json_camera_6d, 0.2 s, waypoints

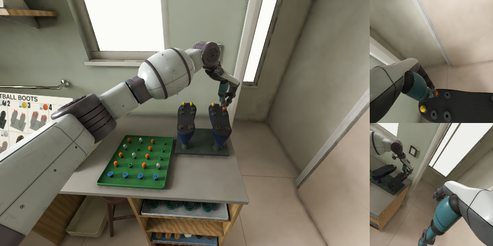R 449 -83 189, 0 81 59, 5 -59 81, 119, tips 21 -14 152, 30 130 154, 6 130 155. L 191 -96 684, 1 81 59, -90 26 -34, 0, tips 22 -50 154, 25 -69 155, 8 -54 93. Base. Head 3 36. Camera 513, 0 -81 -59
{"right": {"position": [0.449, -0.083, 0.189], "rotation": [-0.999, -0.029, 0.044, 0.052, -0.588, 0.807], "gripper": 0.119, "thumb": [0.021, -0.014, 0.152], "index": [0.030, 0.130, 0.154], "middle": [0.006, 0.130, 0.155]}, "left": {"position": [0.191, -0.096, 0.684], "rotation": [0.430, 0.530, -0.731, -0.903, 0.263, -0.340], "gripper": 0.000, "thumb": [0.022, -0.050, 0.154], "index": [0.025, -0.069, 0.155], "middle": [0.008, -0.054, 0.093]}, "base": [0.000, 0.000, 0.000], "head": [0.053, 0.628]}

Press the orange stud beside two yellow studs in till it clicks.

{"right": {"position": [0.449, -0.083, 0.189], "rotation": [-0.999, -0.031, 0.043, 0.053, -0.587, 0.808], "gripper": 0.119, "thumb": [0.021, -0.014, 0.152], "index": [0.030, 0.130, 0.154], "middle": [0.006, 0.130, 0.155]}, "left": {"position": [0.191, -0.088, 0.690], "rotation": [0.432, 0.526, -0.732, -0.902, 0.263, -0.343], "gripper": 0.000, "thumb": [0.022, -0.056, 0.152], "index": [0.025, -0.063, 0.154], "middle": [0.008, -0.054, 0.090]}, "base": [0.000, 0.000, 0.000], "head": [0.057, 0.628]}
